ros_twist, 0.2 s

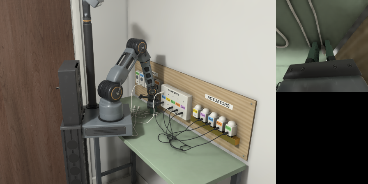R 360 264 20, 12 21 -97, 47 85 24, 22. Base. Camera 69 -1516 837, 9 93 -35, 99 -10 0

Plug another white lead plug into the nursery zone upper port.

twist: {linear: {x: 0.003, y: 0.004, z: -0.017}, angular: {x: 0.00, y: 0.00, z: 0.00}}
gripper: {position: 0.022}
cmd_vel: {linear: {x: 0.000, y: 0.000}, angular: {z: 0.00}}
